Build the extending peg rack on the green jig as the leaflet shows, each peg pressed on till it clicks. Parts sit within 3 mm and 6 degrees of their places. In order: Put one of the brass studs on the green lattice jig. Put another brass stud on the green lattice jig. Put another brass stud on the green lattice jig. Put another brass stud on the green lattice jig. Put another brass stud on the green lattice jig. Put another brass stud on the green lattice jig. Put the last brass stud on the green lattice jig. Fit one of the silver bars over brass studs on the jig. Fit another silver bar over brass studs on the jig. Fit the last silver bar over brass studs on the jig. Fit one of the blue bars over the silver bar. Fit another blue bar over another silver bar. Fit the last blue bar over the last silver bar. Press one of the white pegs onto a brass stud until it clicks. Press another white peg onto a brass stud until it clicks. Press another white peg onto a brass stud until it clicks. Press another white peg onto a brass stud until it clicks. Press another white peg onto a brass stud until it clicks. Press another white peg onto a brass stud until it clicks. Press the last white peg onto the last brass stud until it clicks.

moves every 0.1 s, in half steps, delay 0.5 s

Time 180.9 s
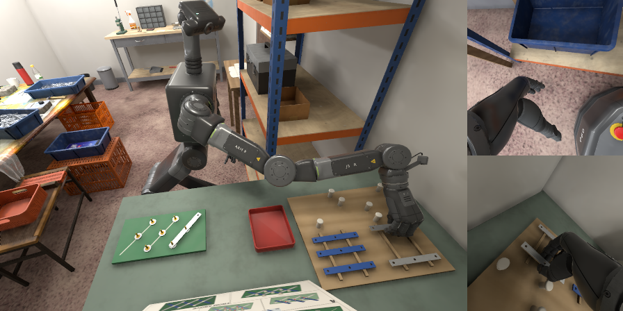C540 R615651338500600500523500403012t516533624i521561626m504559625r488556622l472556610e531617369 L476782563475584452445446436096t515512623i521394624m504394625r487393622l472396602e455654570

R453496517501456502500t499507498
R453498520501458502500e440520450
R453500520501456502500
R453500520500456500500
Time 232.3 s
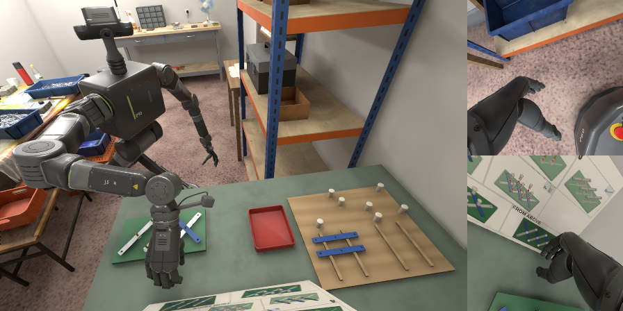C540 R460641307500600500496500400025t515527625i521567626m504567626r487568622l472569609e383580345 L436782559457584467423446465096t515512623i521394624m504394625r487393622l472396602e420654574

B562504535
B566504537
B566504538
B564504537
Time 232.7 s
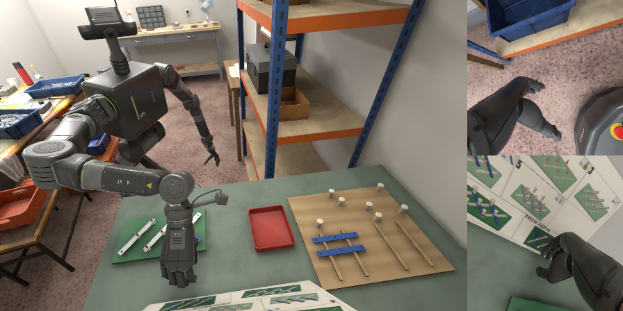C540 R472641307500600500499500400025t515527625i521567626m504567626r487568622l472569609e396580343 L441782559458584465424447463096t515512623i521394624m504394625r487393622l472396602e424654572

B560503534
B555503531
B546502527
B535502520
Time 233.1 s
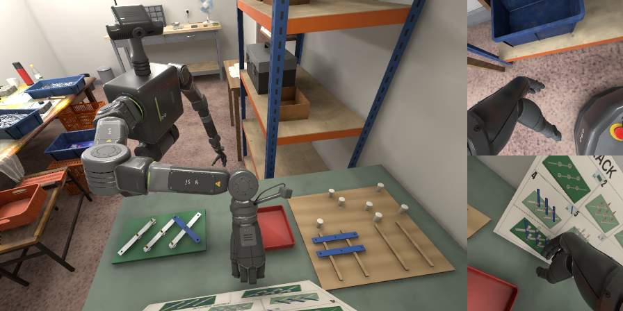C540 R513641309500600500509500400025t515527625i521567626m504567626r487568622l472569609e433580337 L457782557462584461428447455096t515512623i521394624m504394625r487393622l472396602e439654569

B523501513
B511501506
hold
hold
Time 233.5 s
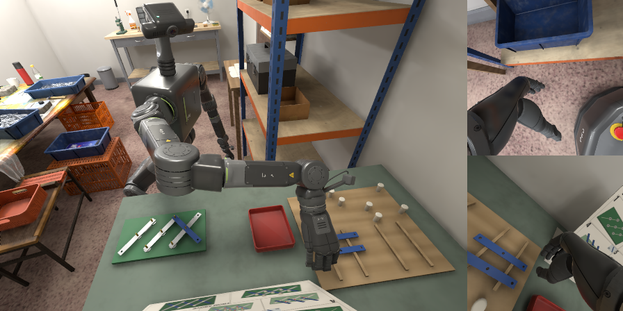C540 R550642315500600500518500402025t515527625i521567626m504567626r487568622l472569609e471580336 L471782556465584458433446449096t515512623i521394624m504394625r487393622l472396602e453654567

hold
hold
hold
hold
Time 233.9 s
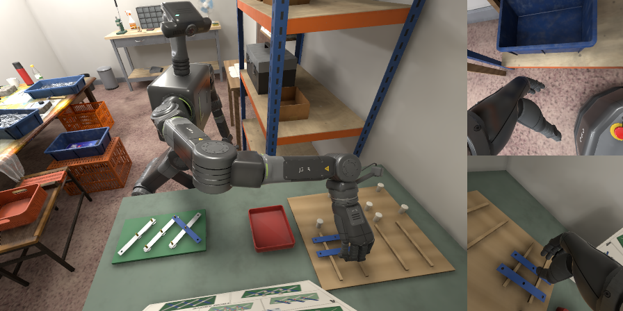C540 R571642320499600500524500403025t515527625i521567626m504567626r487568622l472569609e486579336 L479783557467584456436446445096t515512623i521394624m504394625r487393622l472396602e459654566

hold
hold
R501520507
R504540513
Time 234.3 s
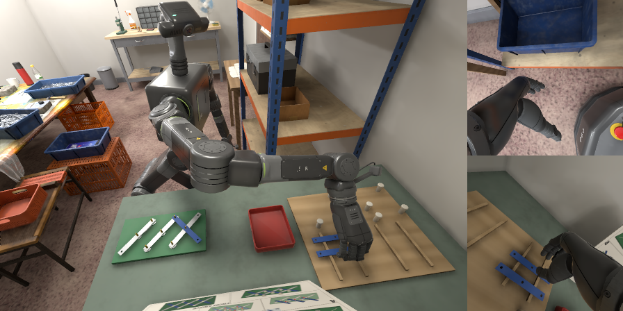C540 R570641320500600500523500403025t515527625i521567626m504567626r487568622l472569609e486580336 L479782557468584456435447445096t515512623i521394624m504394625r487393622l472396602e459654566

R504554513
R504548507
R500538503
R499528501
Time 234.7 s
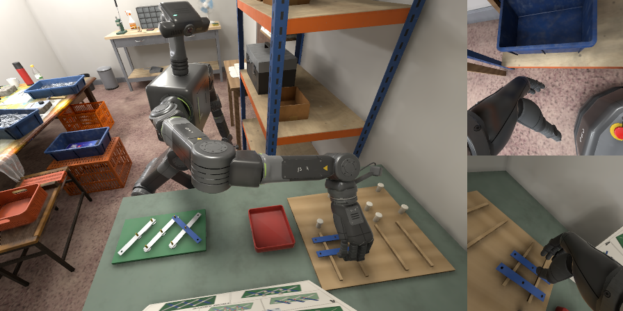C540 R570641320500600500524500403025t515527625i521567626m504567626r487568622l472569609e487580336 L479782557468584456435446445096t515512623i521394624m504394625r487393622l472396602e459654566

hold
hold
R500500500
hold
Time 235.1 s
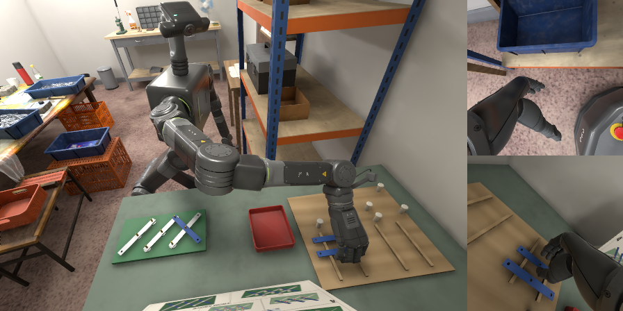C540 R571649322500600500524500403025t515527625i521567626m504567626r487568622l472569609e488583337 L479782557468584456436446445096t515512623i521394624m504394625r487393622l472396602e459654566

Rt500500499m500500499
Rt500507500i500494500m500494500r500495500l500495500
Rt500506500m500494500
Ri500494500r500494500l500495500
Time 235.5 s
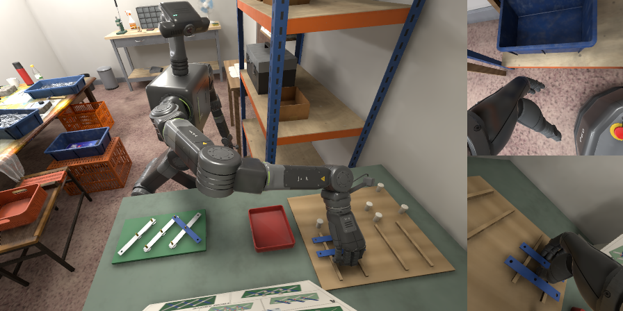C540 R571653322500600500524500403025t515527625i521567626m504566626r487568622l472569609e489585337 L479782557468584456436446445096t515512623i521394624m504394625r487393622l472396602e459654566

Rt500506499i500494499m500494499r500494500l500495500
Rt500504500i500498500m500494500r500494500
Rt500501500m500497500r500494500l501495500
Rt500506498i500497499m501499499r500495500l501495500
Rt500509497i500495498
R500498500
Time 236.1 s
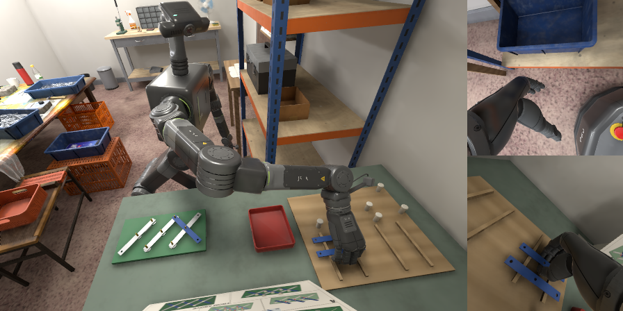C540 R571653322500600500524500403016t515531625i521562626m504561626r487563622l472565609e489585337 L479782557468584456435446445096t515512623i521394624m504394625r487393622l472396602e459654566

R500492500t500510498i500495499m500498499l500498500
R500484500i500494499m500497499r501498499
R500476500r501497499
R500466503
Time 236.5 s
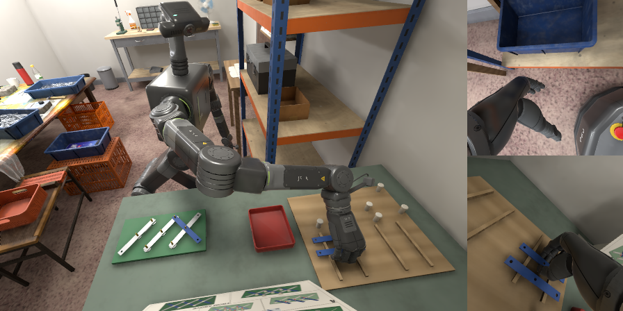C540 R571653322500600500524500403013t515531625i521561626m504558626r487556622l472559609e489585337 L479782557468584456435446445096t515512623i521394624m504394625r487393622l472396602e459654566

R500454506500502500500e499476501
R506450523500510500500
R513454547500522500500
R519468569500530500500
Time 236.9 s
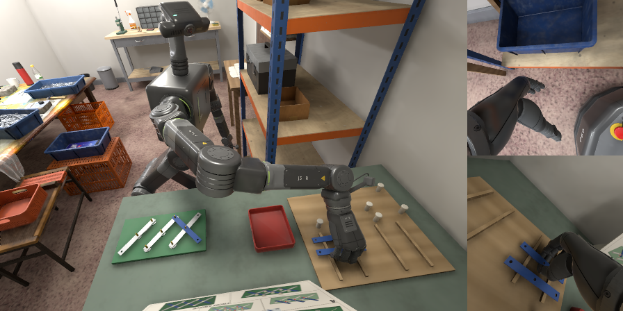C540 R571652322500600500524500403012t516532625i521560626m504559625r487555622l473555609e489584337 L479782557468584456436446445096t515512623i521394624m504394625r487393622l472396602e459654566

R520484579500532500500
R518494573500528500500
R516500561500524500500
R512498542500518500500
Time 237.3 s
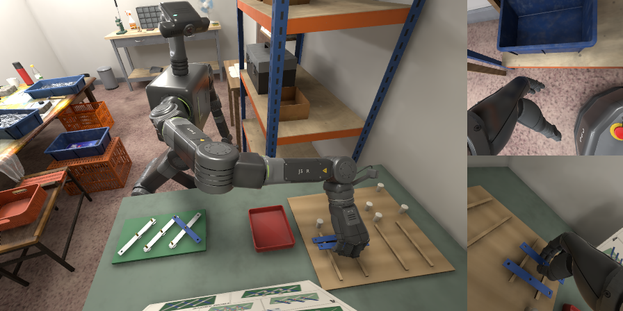C540 R571645323500600500521500402012t516532625i521560626m504558625r488555622l473555609e489581338 L479782557468584456436447445096t515512623i521394624m504394625r487393622l472396602e459654566

R504498521
hold
hold
R499500499m500499500
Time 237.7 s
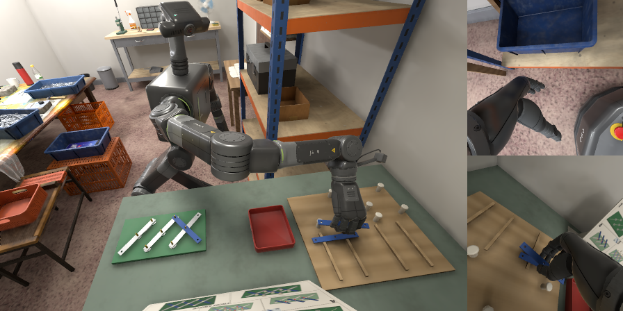C540 R574641335500600500504500400012t516532625i521560626m504558625r488555622l473555609e498580345 L479782557468584456436446445096t515512623i521394624m504394625r487393622l472396602e459654566

Re503492503
B494502494
B485506483
B473511470
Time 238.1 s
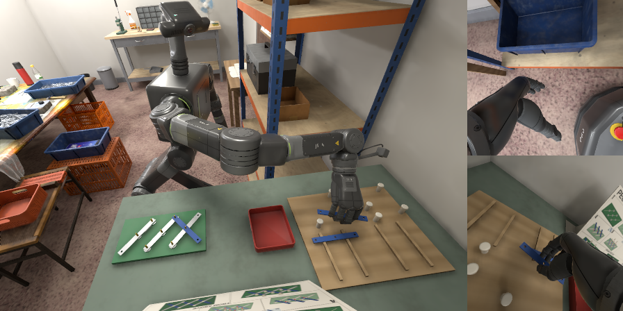C540 R576641343500600500494500400012t516532625i521560626m504558625r488555622l473555609e502580349 L479782557468584456436446445096t515512623i521394624m504394625r487393622l472396602e459654566

B463515458
B453518448
B446522440
B441525435
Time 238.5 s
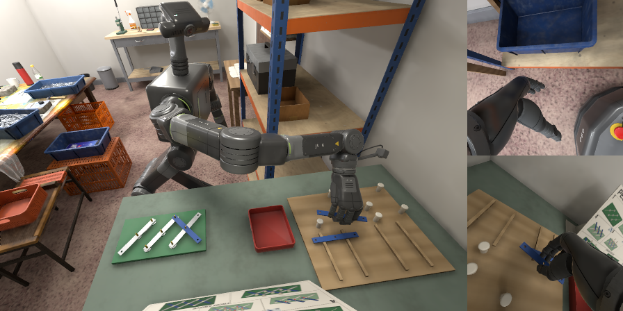C540 R576642342500600500494500400012t516532625i521560626m504558626r488555622l473555609e501579349 L479782557467584456435446446096t515512623i521394624m504394625r487393622l472396602e459654567

B439526431
B437527428
B439526430
B441525433
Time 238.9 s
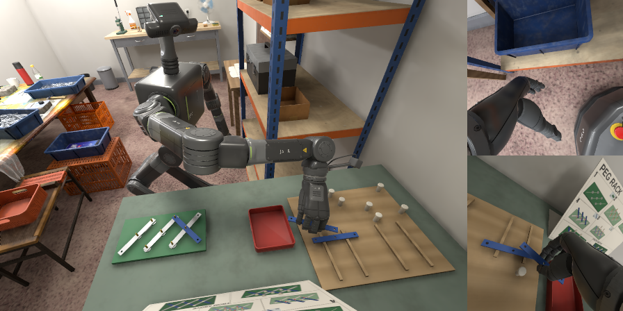C540 R547641335500600500483500402012t516532625i521560626m504558626r488555622l473555609e474579350 L476782560463584460430447453096t515512623i521394624m504394625r487393622l472396602e457654572

B445523439
B453520447
B461516457
B472511468
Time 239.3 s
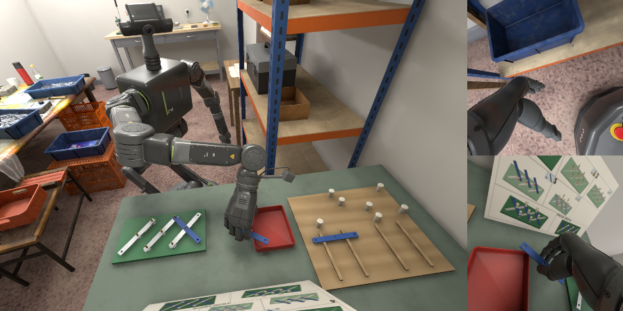C540 R497641331500600500464500407012t516532625i521560626m504558626r488555622l473555609e429579361 L472782566456584468422447468096t515512623i521394624m504394625r487393622l472396602e455654581

B483506481
hold
hold
hold
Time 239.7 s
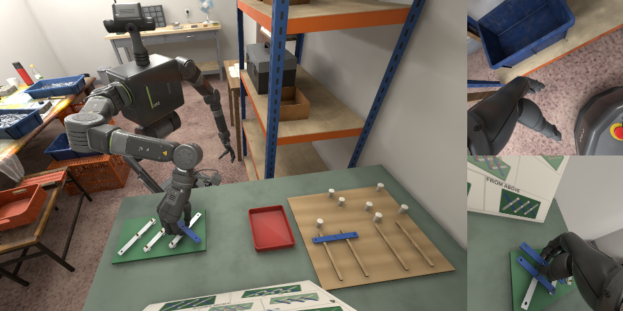C540 R452641337501600500448500415012t516532625i521560626m504558626r488555622l473555609e390579378 L469782572451584476417447483096t515512623i521394624m504394625r487393622l472396602e456654590

hold
hold
hold
hold
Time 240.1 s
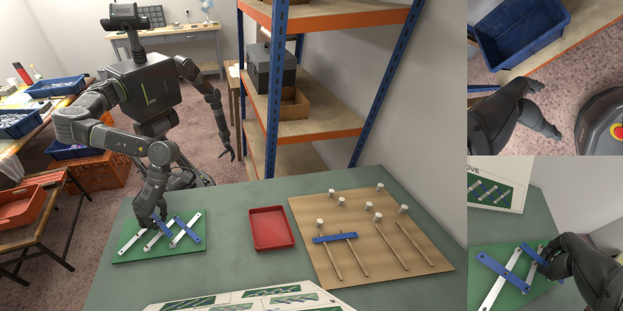C540 R437641341500600500442500418012t516532625i521560626m504558626r488555622l473555609e378579386 L468782574449584480416446488096t515512623i521394624m504394625r487393622l472396602e456654593

hold
R497514495
R493528494500498500500
R491532494
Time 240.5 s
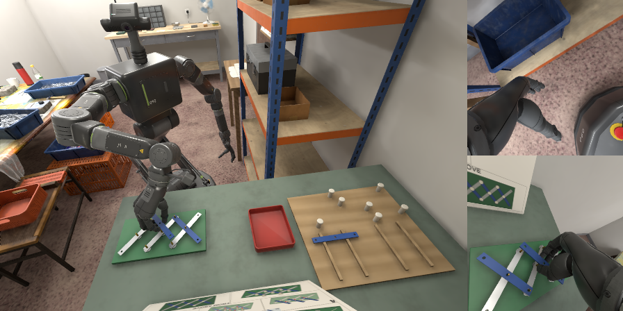C540 R438641340500600500443500418012t516532625i521560626m504558626r488555622l473555609e378579385 L468782574449584480416446488096t515512623i521394624m504394625r487393622l472396602e456654593

R495524497
R498514500
hold
hold
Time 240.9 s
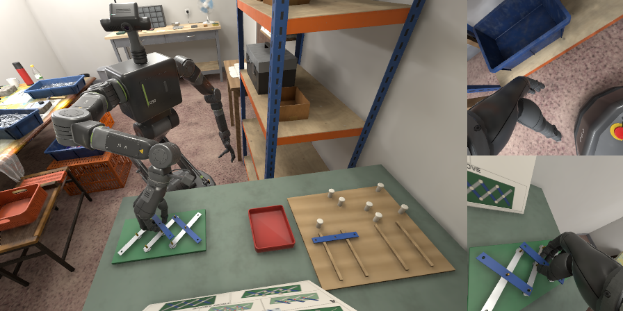C540 R437642340500600500443500418012t516532625i521560626m504558626r488555622l473555609e378579385 L468782574449584480416446488096t515512623i521394624m504394625r487393622l472396602e456654593

hold
R500500502500498500500
hold
hold
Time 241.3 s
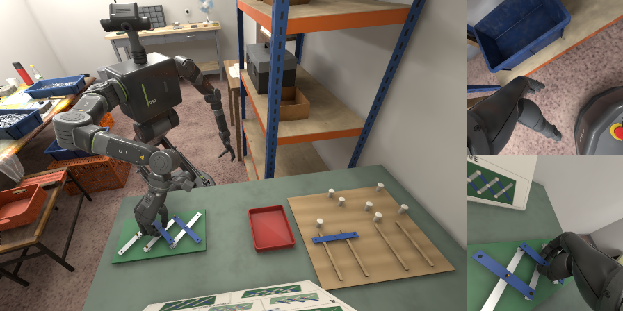C540 R436647339500600500443500418012t516532625i521560626m504558626r488555622l473555609e377582385 L468782574449584480416446488096t515512623i521394624m504394625r487393622l472396602e456654593

hold
R498502502
hold
R498504502
R498504500
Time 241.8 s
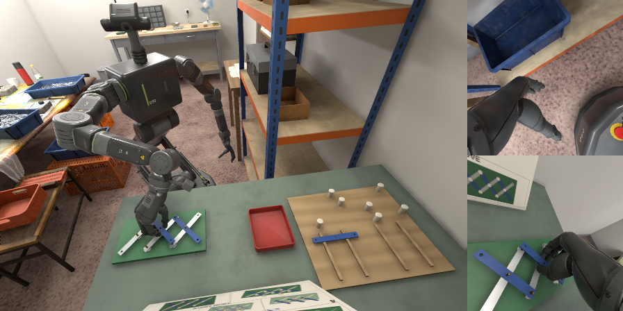C540 R436647340500600500444500417012t516532625i521560626m504558626r488555622l473555609e377582385 L468782574449584480416446488096t515512623i521394624m504394625r487393622l472396602e456654593

R498506500
R500506500
R500506500
R500508500
hold
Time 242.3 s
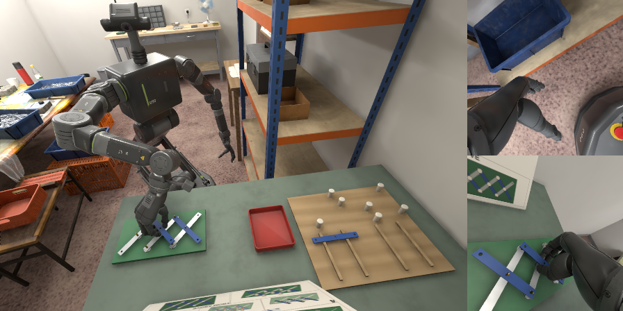C540 R436648340500600500444500417012t516532625i521560626m504558626r488555622l473555609e377582385 L468782574449584480416446488096t515512623i521394624m504394625r487393622l472396602e456654593

hold
hold
hold
R500496500500498500500
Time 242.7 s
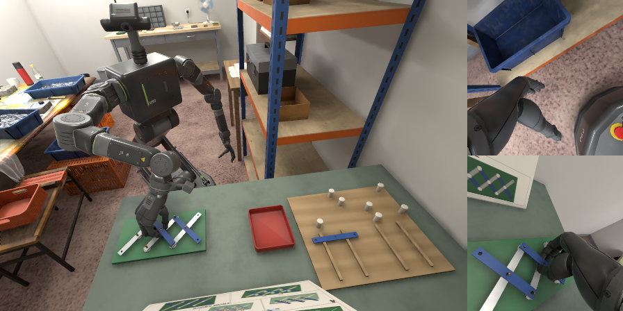C540 R436649340500600500444500417012t516532625i521560626m504558626r488555622l473555609e377583385 L468782574449584480416446488096t515512623i521394624m504394625r487393622l472396602e456654593

R500496500500496500500
R498496500500494500500
R498500502495494493500
R498502502490498488500
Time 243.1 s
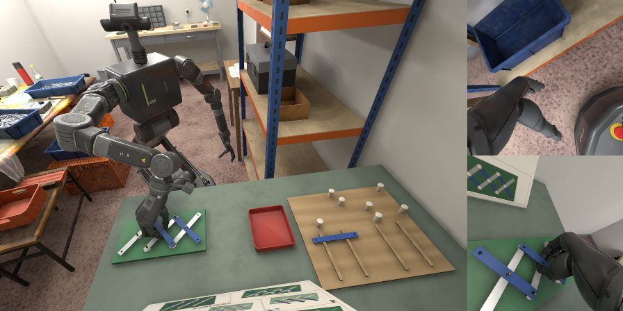C540 R436650340500600500444500417012t516532625i521560626m504558626r488555622l473555609e377583385 L468782574449584480416446488096t515512623i521394624m504394625r487393622l472396602e456654593

R497500503490500490500
hold
hold
hold
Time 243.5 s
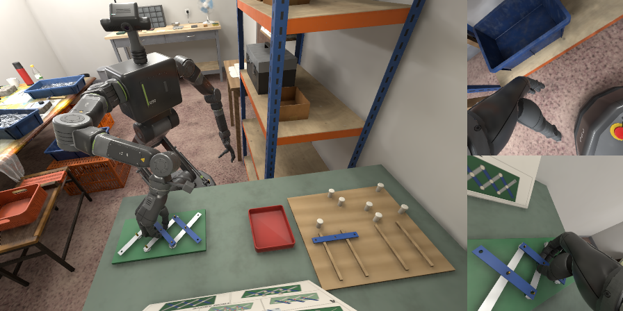C540 R436650340500600500446500416012t516532625i521560626m504558626r488555622l473555609e376583384 L468782574449584480416446488096t515512623i521394624m504394625r487393622l472396602e456654593

hold
Rt499507498i500495499r500498499
Rt500502500i500498500m500499500r500499500
Rt500499500i500501500m500501500r500501500
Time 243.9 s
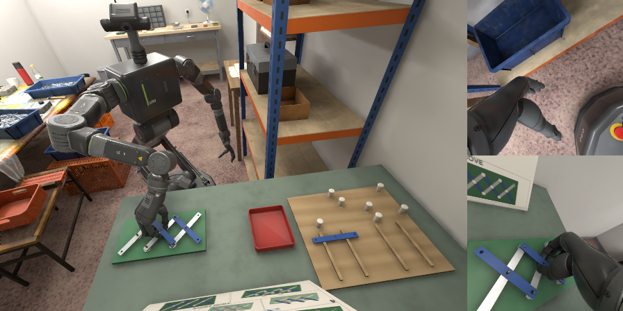C540 R436650340506600495447498415012t516532625i521560626m504558626r488555622l473555609e373583384 L468782574449584480416446488096t515512623i521394624m504394625r487393622l472396602e456654593

R500500500t500499500m500502500r500502500l500502500
Rt500498500i500502500m500503500r500502500l500503500
Rt500498500i500503500m500503500r500503500l500504500
Rt500495499i500505499m500506500r500507500l500507500
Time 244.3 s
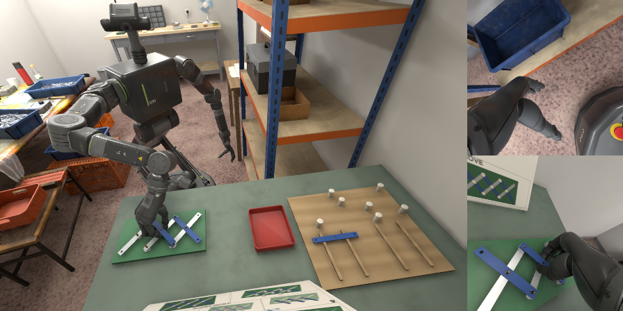C540 R436650340505600495447499415012t516532625i521560626m504558626r487555622l473555609e373583384 L468782574449584480416446488096t515512623i521394624m504394625r487393622l472396602e456654593

Rt499495499i500505499m500506500r500511499l499511500
Rt499497499i500503499l500509500
Rt499500500r500505499l500506500
R498496500r500501500
